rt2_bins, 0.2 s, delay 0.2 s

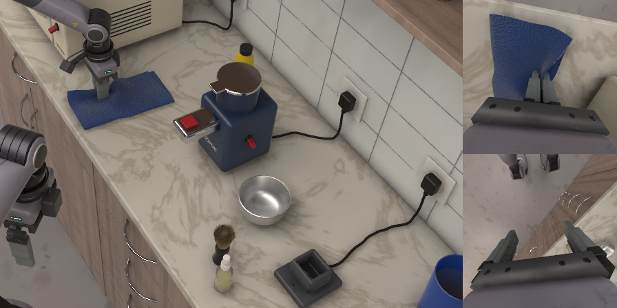R 341 6 291, 0 0 -100, 0 100 0, 94. L 243 603 19, -1 0 -100, -68 73 1, 8. Camera 694 -586 1277, -6 65 -76, 98 19 9

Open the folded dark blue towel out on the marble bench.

0 128 128 128 128 128 128 0 129 126 128 128 128 128 235
